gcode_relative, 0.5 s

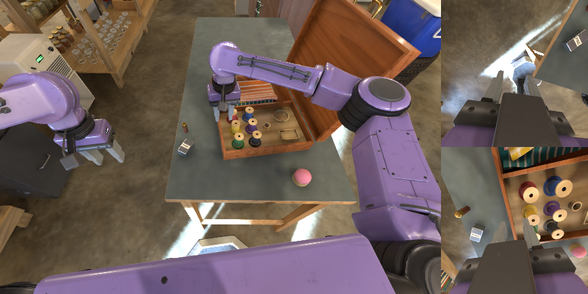R 549 -71 106, 0 0 -100, 2 -100 0, 36. L 389 255 162, 0 0 -100, 2 -100 0, 46. Base. Camera 119 -8 583, 53 -6 -84, -12 -99 0

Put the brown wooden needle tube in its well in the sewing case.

T1 G91 G1 X16.7 Y80.2 Z-2.0
